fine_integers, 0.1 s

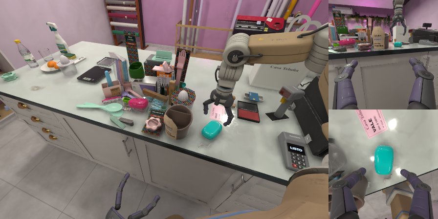R 380 -429 108, -1 -4 -100, -95 -32 2, 82, tips 0 -50 146, 0 49 147. L 281 -31 10, 53 -84 11, -85 -53 2, 125, tips 0 71 146, 0 -70 147. Camera 90 -37 572, 65 -31 -69, -43 -90 0
38040,-42904,10773,25213,-18107,248,8240,0,-4952,14581,0,4948,14651,28126,-3110,1023,15068,-8157,16687,12452,0,7090,14590,0,-7022,14653

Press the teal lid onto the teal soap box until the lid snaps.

38108,-42884,13499,25177,-18089,183,8225,0,-5043,14604,0,4912,14653,28145,-3126,1031,15071,-8159,16687,12464,0,7131,14611,0,-7018,14659
